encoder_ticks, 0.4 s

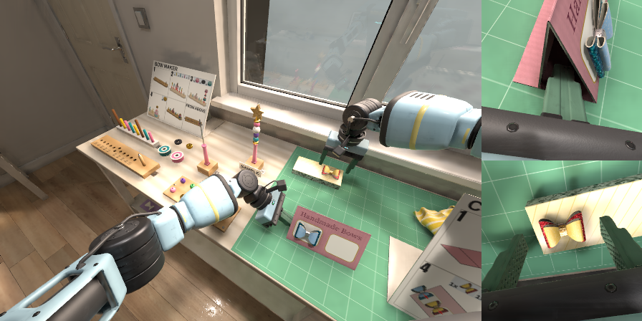R joints 124 45 -116 71 -82 69 -121, 613 -387 859, 7 -4 -100, 57 82 1, 78. L joints 85 -9 -79 44 115 -63 93, 452 -204 778, -41 -73 -55, -87 49 -1, 0. Torso joints 406. Base. Camera 194 -8 1316, 72 -8 -69, -11 -99 0
3456,2559,725,2856,1120,2832,674,78,3013,1948,1148,2554,3356,1328,3108,0,406,0,0,2048

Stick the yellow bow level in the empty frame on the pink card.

3418,2508,751,2707,1180,2871,569,78,3010,1940,1138,2534,3344,1329,3106,0,406,0,0,2048
